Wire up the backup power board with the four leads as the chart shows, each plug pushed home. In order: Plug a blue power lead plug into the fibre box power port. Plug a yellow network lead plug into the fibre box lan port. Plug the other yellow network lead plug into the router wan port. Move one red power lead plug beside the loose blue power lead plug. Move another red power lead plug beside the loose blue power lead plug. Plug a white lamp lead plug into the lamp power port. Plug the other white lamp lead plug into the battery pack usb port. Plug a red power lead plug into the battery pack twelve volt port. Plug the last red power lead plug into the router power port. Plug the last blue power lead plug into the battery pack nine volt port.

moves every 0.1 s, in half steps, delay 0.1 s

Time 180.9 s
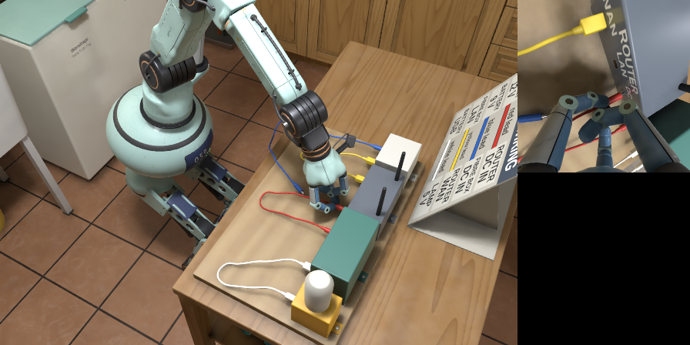C549 R533728420532593481513476404008t500500638i483490595m488510639e466632494

R509500493
R509498493
R510498490
R510498490
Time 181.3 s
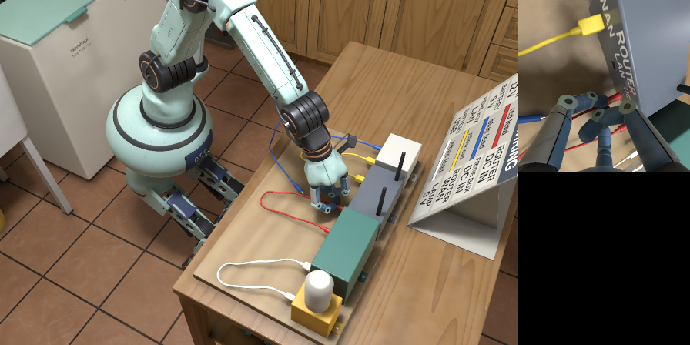C549 R534728420532593481513476404009t500499638i483490595m487509639e466632493

R513500490
hold
hold
R505500493
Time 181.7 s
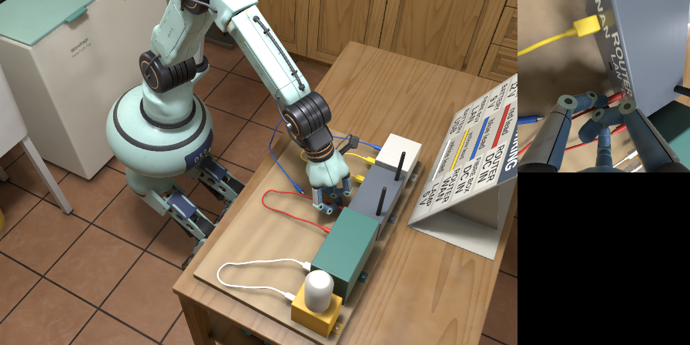C549 R535728419532593481513476404009t500499638i483490595m487509639e467633493

hold
Rt500494499m496502499
Rt500493501m495502499
Rt500493501m490505504
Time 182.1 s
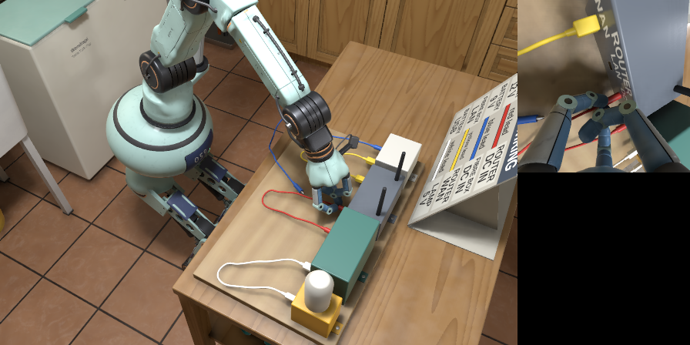C549 R535728419532593481513476404011t500496637i483490595m486509638e467633493

Rt500493501m492504504
Rt500493501m498501503
Rt500493501m503498502
Rt500493500m504497501
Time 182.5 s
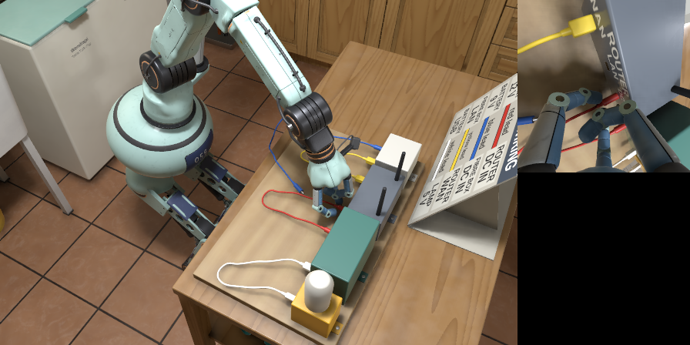C549 R536728418532593481513476404022t500488639i483490595m478513642e467633492

Rt500493500m504498501
Rt500493500m502499502
Rt500494500m500500502
Rt500497499m499500502
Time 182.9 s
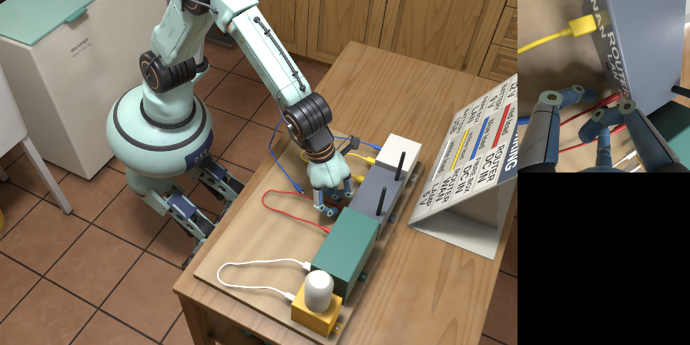C549 R535728418532593481513476404026t500478639i483490595m482510644e467633493

Rm498501502
hold
R494496505t500503494i516509524m499501490
R474488516500504500500i534520537
R454476529502512499500i531518531m500500490
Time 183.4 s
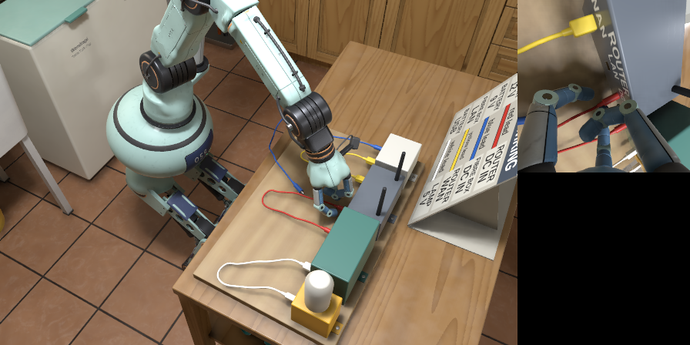C549 R535728419532593481513476404026t500477637i485491601m481511644e466633493

R439464539502526499500t500501499i523513516m501499494
R433456548502540496500m501499497
R435460557502544496500
R440484560502544493500
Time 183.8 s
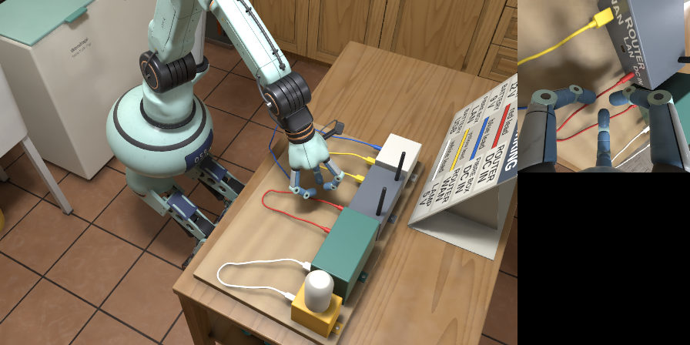C549 R523721427530592476495476403024t500479633i516509632m482510633e457625504

R454530552503542490500
R468560541502534493500
R485558522502518496500
R493540508
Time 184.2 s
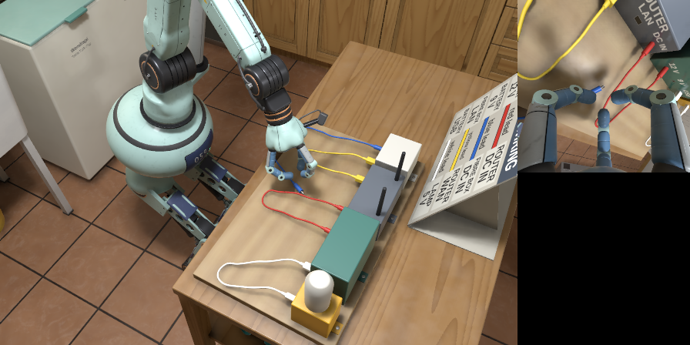C549 R512726438527591468463479409025t500479633i518510632m482510633e450621514

R498518501
hold
hold
hold
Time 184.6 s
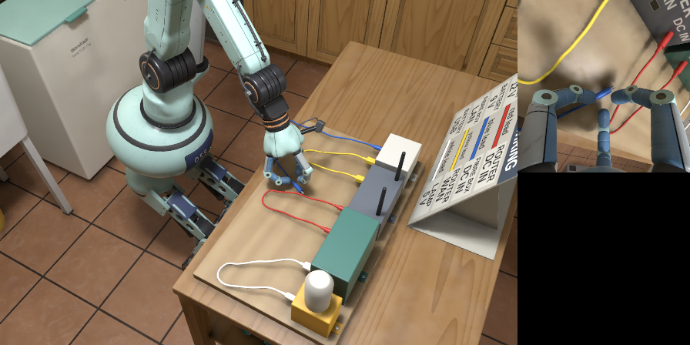C549 R512730439528591468462479410025t500479633i518510632m482510633e450621513

Ri495498501
Ri495497500
Ri492496495
Ri492495494
Ri492496494
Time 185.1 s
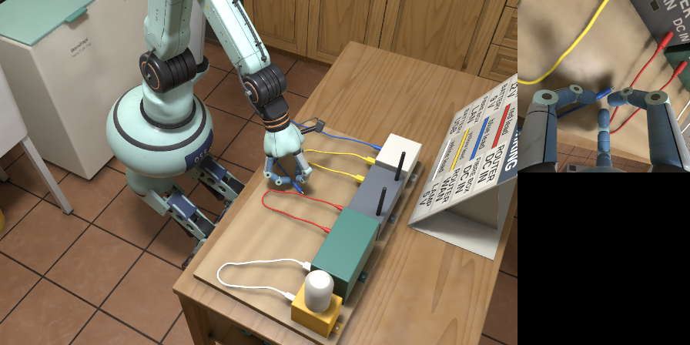C549 R512730439527591468463479410020t500479633i511506630m482510633e450621513

Ri493496494
Ri493496493
Ri493496493
Ri494496493
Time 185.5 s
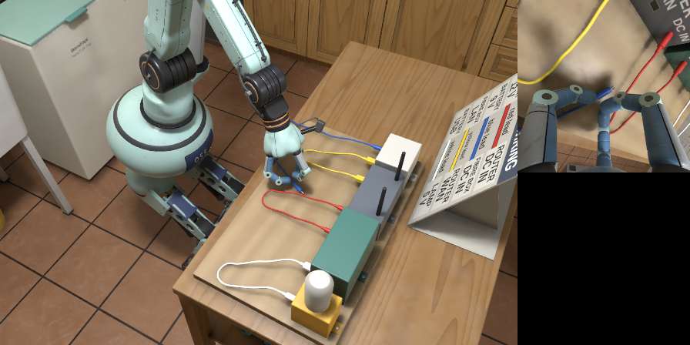C549 R512730439527591468463479410013t500480633i502501622m482510633e450621513

Ri494496493
Ri494497492
Ri495497492
R500502500i495497492
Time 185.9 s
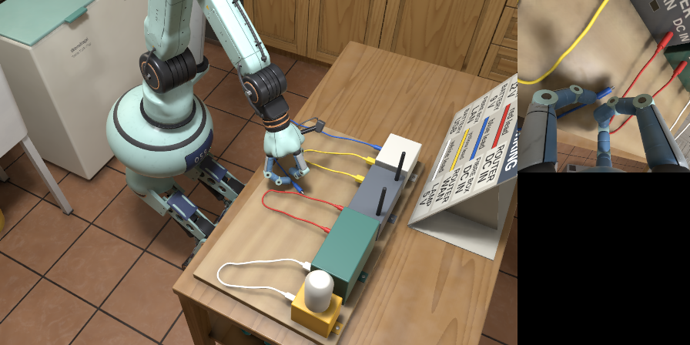C549 R512730439527591468463479410016t500480633i494497612m482510633e450621513

R500506500500502500500i496497493
R502508499500504503500i496498494
R502510499500504503500i496498495
R500510500500504500500i496498495
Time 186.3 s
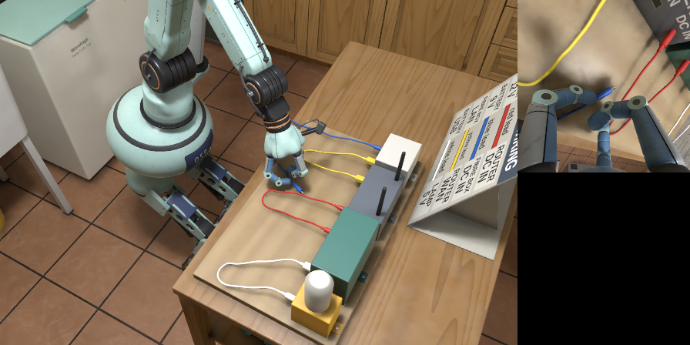C549 R512731438526591467461479410019t500480633i490494605m482510633e451621513

R500510500i496498495
R500510500i496498495
R500510500i496498495
R500510500i496498495
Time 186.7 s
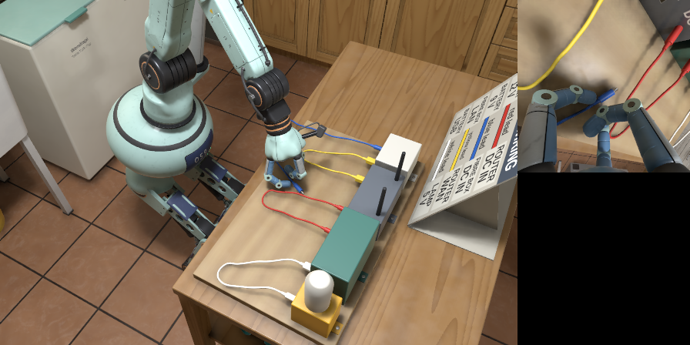C549 R512733438526591467460479411022t500480633i485492599m482510633e452622511

R500508500
Ri499499498
R500504500
R500504500
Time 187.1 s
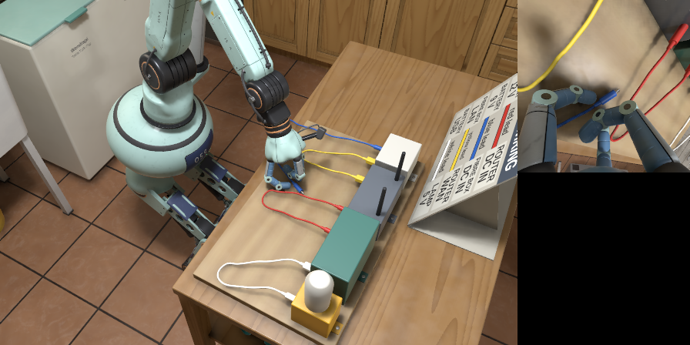C549 R512735438526591467460479411025t500480633i482490595m482510633e453622511

R500504500
R500504500
R500500500
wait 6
R499498498
hold
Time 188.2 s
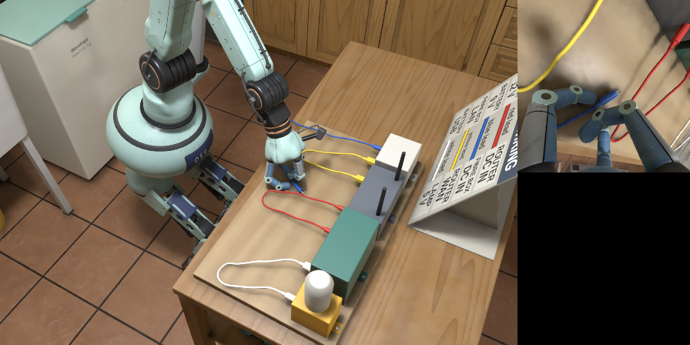C549 R512735438526591467460479411025t500480633i482490595m482510633e453622510

R500500500
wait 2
Rt500505504m504497502
Rt500505505
Rt500505505m505498502
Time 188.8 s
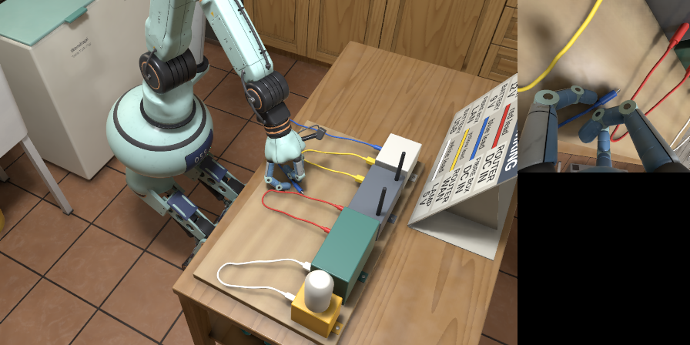C549 R512735439526591467460479411020t500484636i482490595m485508634e453622511

Rt500505504m505498501
Rt500505504m505497500
Rt500507502m506496499
Rt500510498m506496498
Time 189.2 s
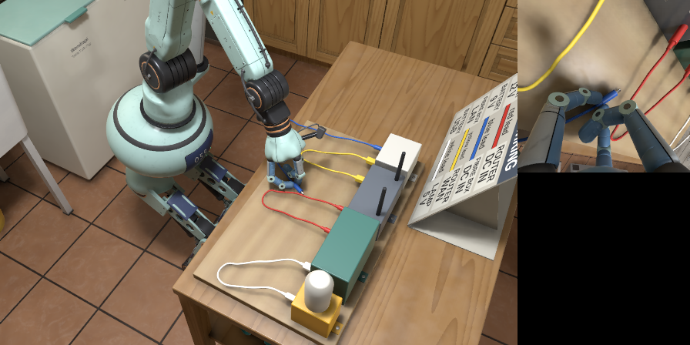C549 R512734439526591467460479411012t500491639i482490595m490506635e453622511

Rt500513493m507496497
Rt500513492
Rt500513492m506494496
Rt500513492
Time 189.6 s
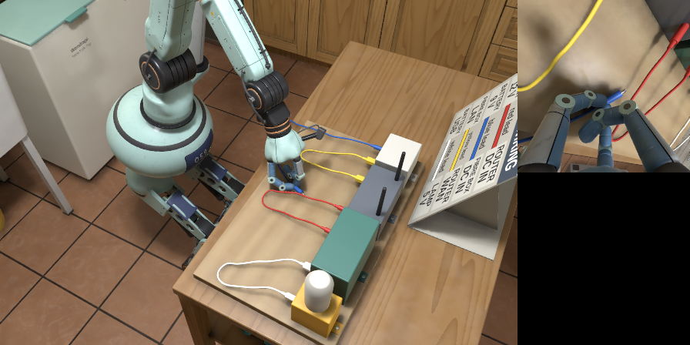C549 R512735438526591467460479411008t500498637i482490595m491510637e453622511

Rt500513492
R500496497t500513492
R501474494t500513491
R499450486
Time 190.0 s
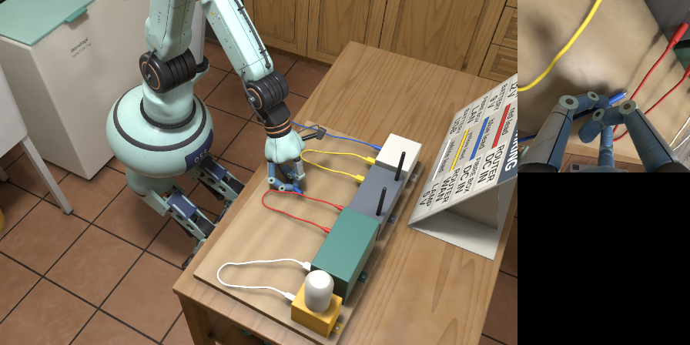C549 R512734438526591467460479411008t500501637i482490595m491512637e453622511

R493434462501492507500
R491432438503482513500
R491448415507476515500
R491470402507470512500
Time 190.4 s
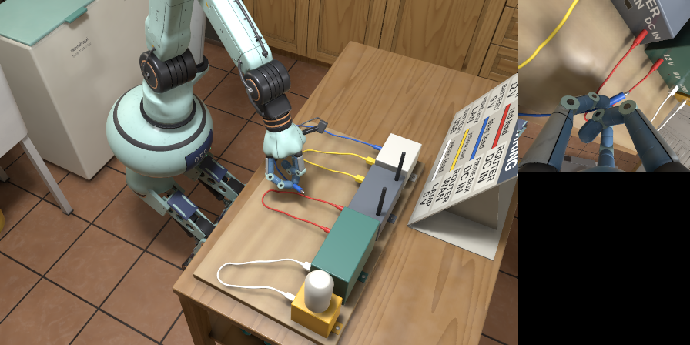C549 R510720428523593470469478407009t500502637i482490595m491513638e451622511

R493492395507466509500
R498510394508464507500
R508532404504464502500
R514550415503466498500
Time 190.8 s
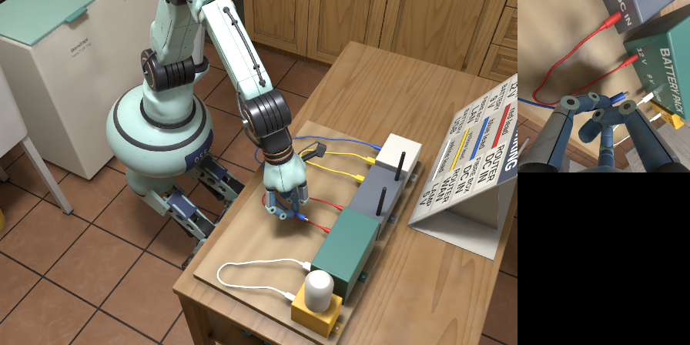C549 R509720406523596482495483402009t500502637i482490595m490513638e459629494

R515548445502480499500
R513538472
R509520493
R503506500499500498500
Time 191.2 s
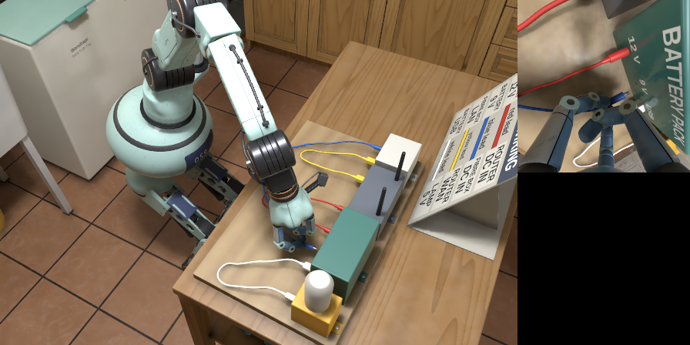C549 R512729396525596487508485401009t500502637i482490595m490513638e463639479

hold
R500500500
R503500500
R514498499500496503500
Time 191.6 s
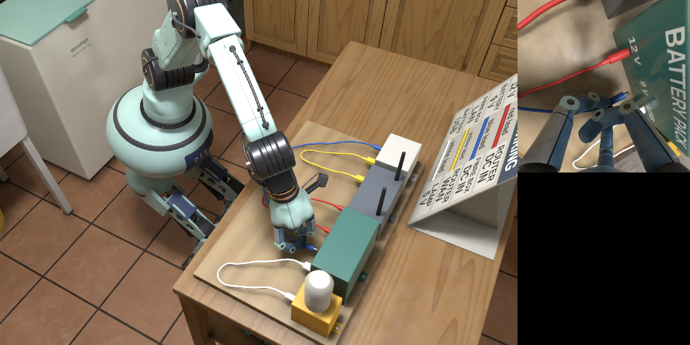C549 R513729396526596487507484402009t500502637i482490595m490513638e463639479

R523494497499492506500
R519496495
R509498495500498503500
hold
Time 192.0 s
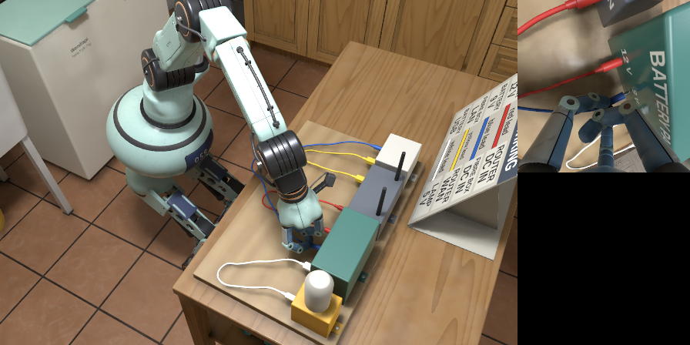C549 R516729395524596487512484402009t500502637i482490595m490513638e465641478

hold
R502502499
hold
R502502499
R499502498
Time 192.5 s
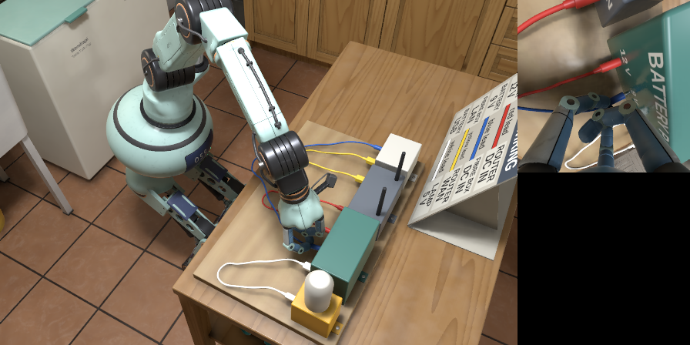C549 R516729395523596487512484402009t500502637i482490595m490513638e466641477

R499504498
hold
R502502499
R500504497
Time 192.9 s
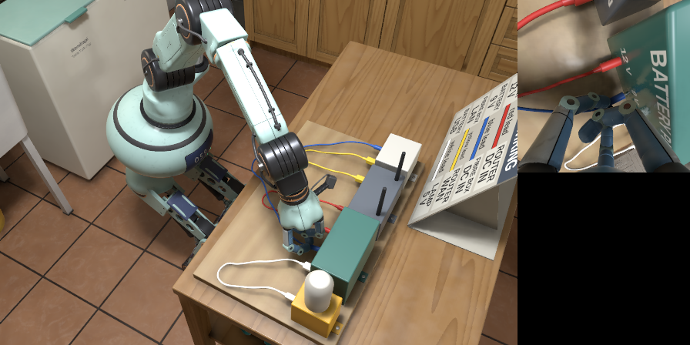C549 R516729395523596487512484402009t500502637i482490595m490513638e466642477

hold
hold
R499502498
R499504498
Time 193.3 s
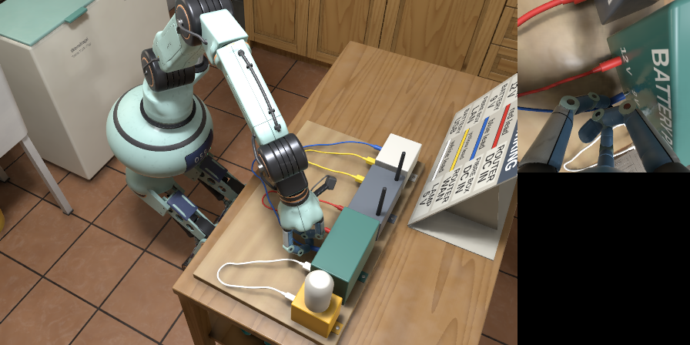C549 R516730394523596487512484402009t500502637i482490595m490513637e466642477

R502500499
R504496502
R504496502
R504498499
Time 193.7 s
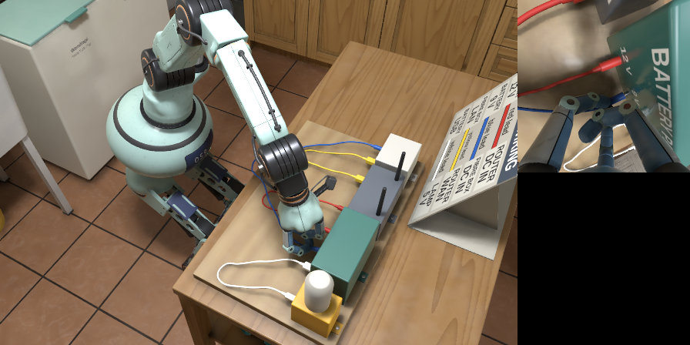C549 R516730394523596487512484402009t500502637i482490595m490513637e466642477

hold
hold
hold
hold
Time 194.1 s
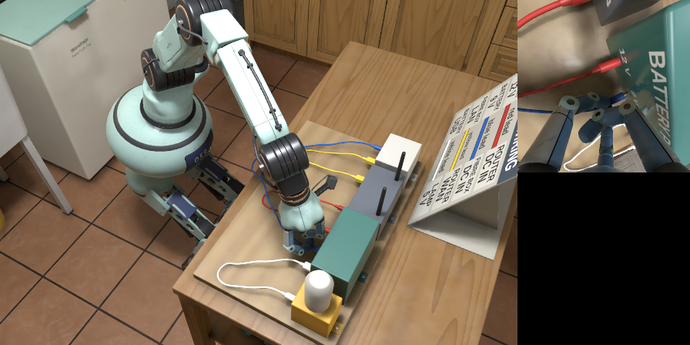C549 R517729394523596487512484402009t500501637i482490595m490513638e466642477

hold
hold
R503498500499500496500
R504494502497500492500
R504490502494500489500
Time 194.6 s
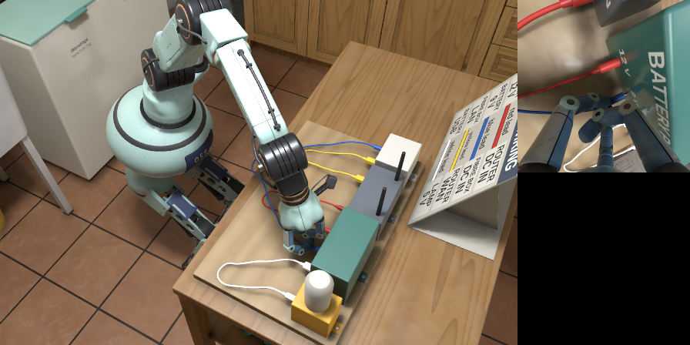C549 R517729395525596487511484402009t500501637i482490595m490512638e466642477

R506492501492498486500
R506496498493498488500
R506498495495496494500
R506498495498496497500
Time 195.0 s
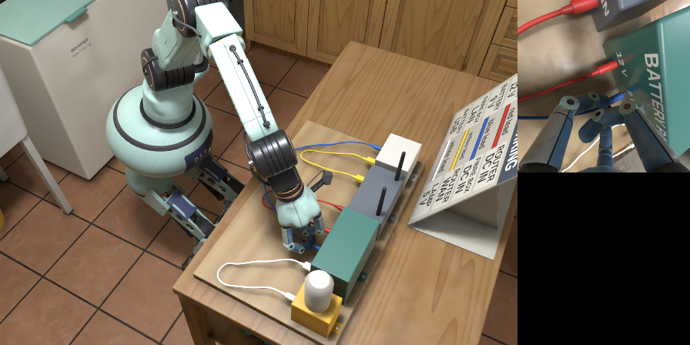C549 R517728395532593483511479403009t500501638i482490595m488512638e464639480

R508498494
R509498493499498498500
R509498493
R511498491
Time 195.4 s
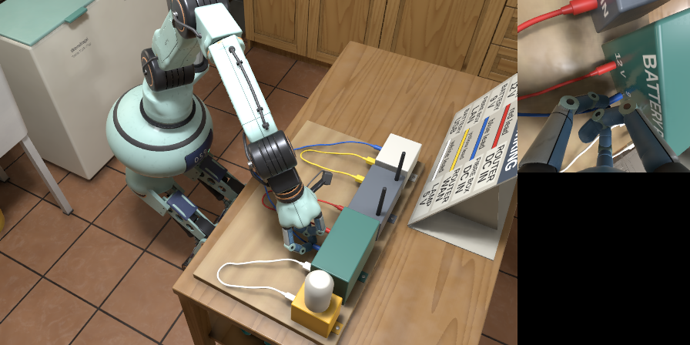C549 R518728394533593483512478403009t500501638i482490595m488511639e464639479

R511498491
R511500491
hold
hold
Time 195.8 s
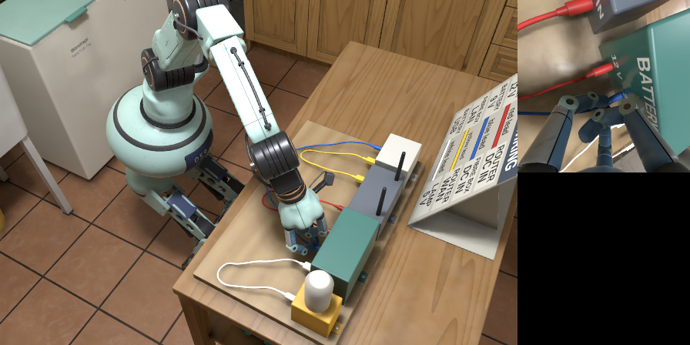C549 R519728394533593483512478403009t500500638i482490595m487510639e464640479

hold
Rt500496499m496502499
Rt500493501m495502499
Rt500493501m489503504
R502500499t500493501m493502504
